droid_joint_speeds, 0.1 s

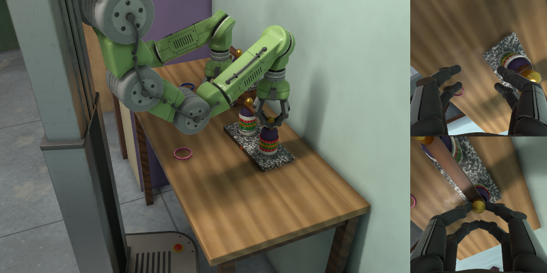R joints -29 5 31 83 104 165 146, 458 6 947, 0 0 -100, 98 -22 0, 17, tips 19 -16 145, 18 17 145, -18 5 141, -18 -4 141. L joints -8 -46 59 103 115 154 -75, 320 167 940, 0 0 -100, 95 -30 0, 65, tips 18 41 146, 18 -40 146, -18 -41 147, -18 40 147. Torso joints 782. Base. Camera 202 -999 1617, 5 82 -58, 100 -7 -2

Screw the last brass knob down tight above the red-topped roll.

[0.00, 0.00, 0.00, 0.00, 0.00, 0.00, 0.00, 0.98, 0.000, -0.139, 0.099, 0.000, 0.181, 0.170, 0.000, 0.120, 0.100, 0.000, -0.130, 0.110, 0.00, 0.00, 0.00, 0.00, 0.00, 0.00, 0.00, 0.48, 0.000, 0.000, 0.000, 0.000, 0.000, 0.000, 0.000, 0.000, 0.000, 0.000, 0.000, 0.000, 0.000, 0.000, 0.000, 0.00]
